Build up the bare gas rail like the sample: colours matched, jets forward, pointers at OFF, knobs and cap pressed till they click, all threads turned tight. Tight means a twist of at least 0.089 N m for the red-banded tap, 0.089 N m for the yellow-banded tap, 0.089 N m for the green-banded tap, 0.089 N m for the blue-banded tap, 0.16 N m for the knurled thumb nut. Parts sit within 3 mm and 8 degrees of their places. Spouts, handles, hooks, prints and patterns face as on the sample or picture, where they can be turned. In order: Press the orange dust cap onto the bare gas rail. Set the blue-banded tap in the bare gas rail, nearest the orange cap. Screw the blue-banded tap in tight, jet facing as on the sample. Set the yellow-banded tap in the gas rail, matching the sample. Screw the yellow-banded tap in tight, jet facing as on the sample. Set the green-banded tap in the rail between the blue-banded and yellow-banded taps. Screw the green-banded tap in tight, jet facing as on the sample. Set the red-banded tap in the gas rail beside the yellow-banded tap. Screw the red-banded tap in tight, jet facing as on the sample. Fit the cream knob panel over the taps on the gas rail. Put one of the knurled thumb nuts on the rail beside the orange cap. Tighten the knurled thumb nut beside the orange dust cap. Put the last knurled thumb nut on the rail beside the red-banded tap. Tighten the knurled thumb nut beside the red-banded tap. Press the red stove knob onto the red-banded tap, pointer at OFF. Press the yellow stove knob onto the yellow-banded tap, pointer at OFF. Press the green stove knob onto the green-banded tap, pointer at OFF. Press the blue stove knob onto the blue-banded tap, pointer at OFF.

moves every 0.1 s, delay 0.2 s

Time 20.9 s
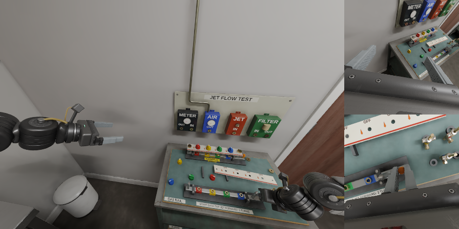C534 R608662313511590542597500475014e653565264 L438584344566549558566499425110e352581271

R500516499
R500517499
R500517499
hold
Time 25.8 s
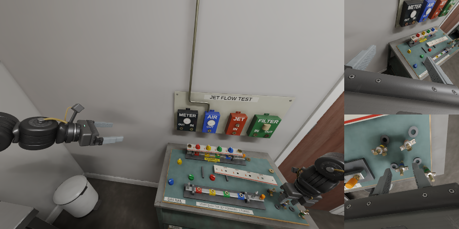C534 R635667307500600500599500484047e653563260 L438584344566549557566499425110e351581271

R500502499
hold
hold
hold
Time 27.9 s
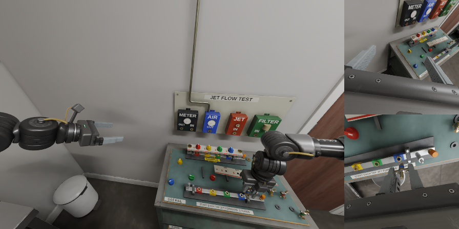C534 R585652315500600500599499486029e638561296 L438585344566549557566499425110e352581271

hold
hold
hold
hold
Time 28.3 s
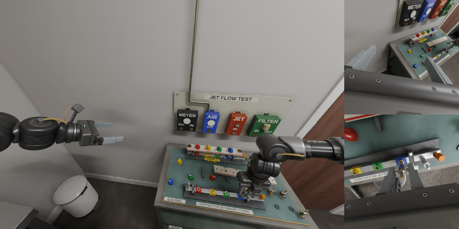C534 R584656315500600500599500486029e637563298 L438584344566549557566499425110e351581271

R500504500
R500507500
R500507500
R500504500
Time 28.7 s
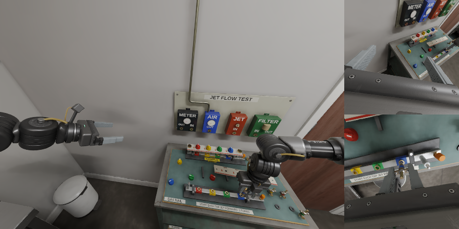C534 R584656315500600500599500486029e637563298 L438585344566549557566499425110e352581271

hold
R500501500
hold
hold
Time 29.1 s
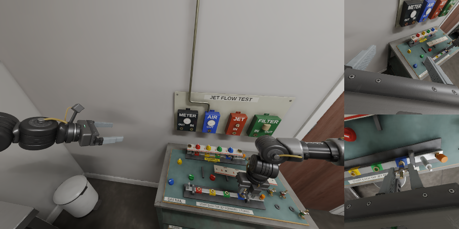C534 R584658315500600500599500486029e637564299 L438585344566549557566499425110e352581271

R500501500500500500512
hold
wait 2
R500500505
R500499513
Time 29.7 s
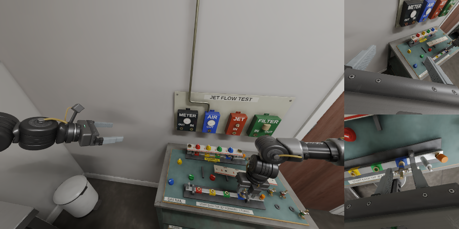C534 R584658315500600500599500486041e636564298 L438585344566549557566499425110e352581271

R498499515
R494499510
R492500495
R493500477
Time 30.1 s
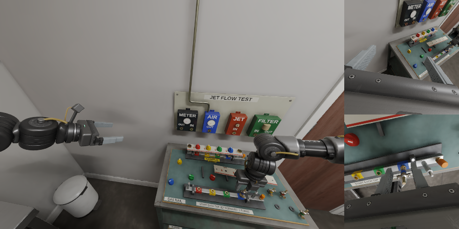C534 R584658319500600500599500486041e635564300 L438584344566549557566499425110e352581271

R494500471
R493500479
R488500492e493499510
R481500499e485499518
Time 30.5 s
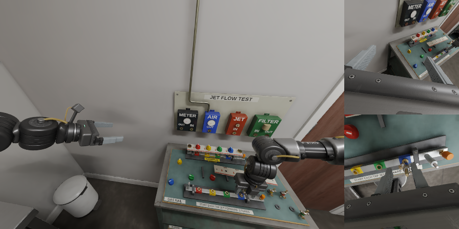C534 R581658313500600500599500486041e635565300 L438585344566549557566499425110e352581271

R480500504e485499519
R486500507
R494499514
R501499524
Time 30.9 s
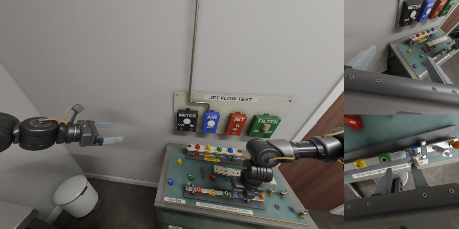C534 R576659311500600500599500486041e630565306 L438585344566549557566499425110e351581271

R505500526
R507500518
R512500507
R518499500
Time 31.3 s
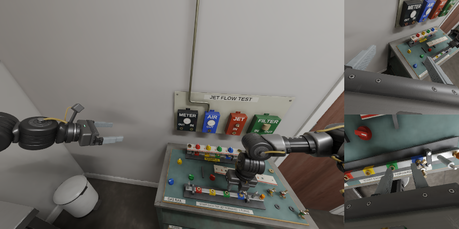C534 R574658320500600500599500486041e628564308 L438584344566549558566499425110e351581271

R519499496
R514500493
R506500486
R500500476
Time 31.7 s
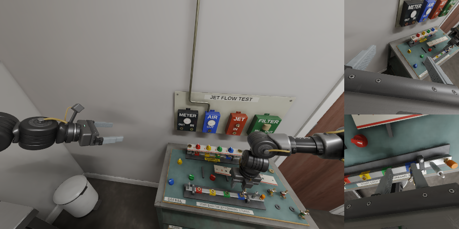C534 R580658321500600500599500486041e633564303 L438584344566549557566499425110e352581271

R495500474
R493500481
R488500491
R482500499e487500517
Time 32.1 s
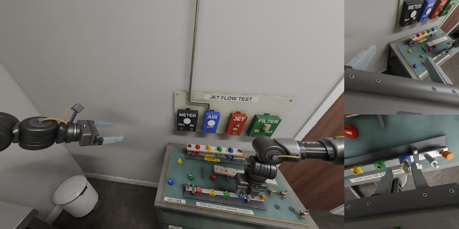C534 R581658313500600500599500486041e635565300 L438585344566549557566499425110e352581271

R481500504e484498519
R485500507
R493500514
R501500524
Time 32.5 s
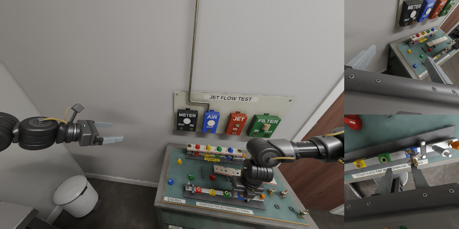C534 R575658311500600500599500486041e630565306 L438584344566549557566499425110e351581271

R506500526
R508499518
R511500508
R517500500
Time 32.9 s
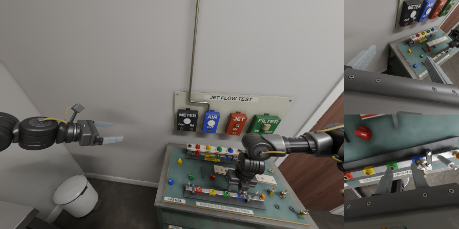C534 R574658320500600500599500486041e628565308 L438584344566549558566499425110e352581271

R519500496
R515499493
R507500486
R500500476
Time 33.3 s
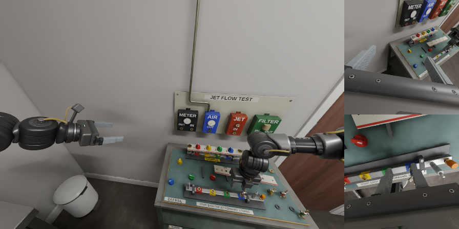C534 R580658321500600500599500486041e633564303 L438585344566549557566499425110e352581271

R499500478
R506500494
R510500506500494500500
R507500507500482501500e502496496
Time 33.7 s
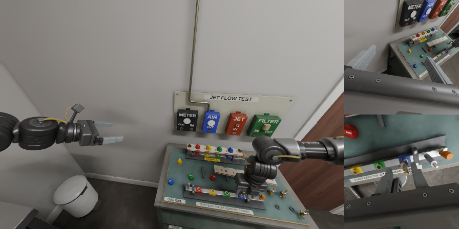C534 R582658313500600500599500486041e635565300 L438585344566549557566499425110e352581271

R501500502500467500500
R499500500500454500500
R499500500500447500500
R500499500500445500500
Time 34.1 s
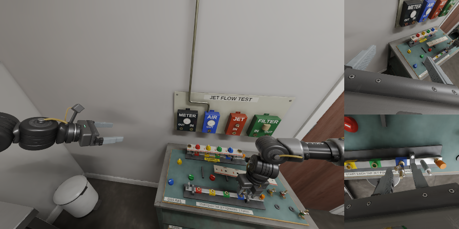C534 R584659315500600500600500503041e636564298 L438585344566549557566499425110e351581271

R501500500500444500500e499498501
R501500500500444500500
R500500500500444500500
R499500500500444500500
